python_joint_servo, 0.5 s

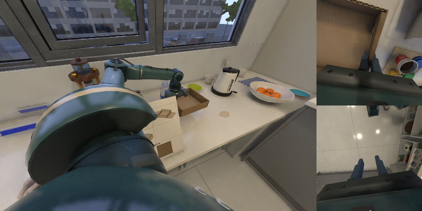R joints 98 59 -96 123 93 -88 63, 379 -228 206, 1 0 -100, 0 100 0, 34. L joints 82 78 -95 89 89 -77 97, 424 491 113, 0 -1 -100, -100 6 -1, 9. Torso joints 375. Base. Head 60 40. Camera 71 74 562, 38 66 -64, 87 -50 0
right.servo_j([1.706, 1.037, -1.679, 2.142, 1.627, -1.539, 1.099])
right.gripper.move(0.034)
left.servo_j([1.437, 1.366, -1.661, 1.552, 1.553, -1.343, 1.697])
left.gripper.move(0.009)
torso.move(0.375)
base.move(0.000, 0.000, 0.000)
head.move(1.051, 0.699)

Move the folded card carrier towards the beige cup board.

right.servo_j([1.707, 1.038, -1.679, 2.143, 1.627, -1.539, 1.099])
left.servo_j([1.328, 1.290, -1.765, 1.458, 1.554, -1.127, 1.687])
left.gripper.move(0.000)
